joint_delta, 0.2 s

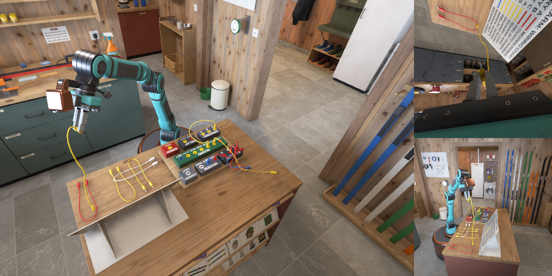R joints 25 14 47 -7 85 11, 755 -352 461, 45 -35 -82, 61 79 0, 12. Base. Camera 1442 -65 979, -71 20 -67, 23 97 4

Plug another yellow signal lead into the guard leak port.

R488444556576416385488 B500500500
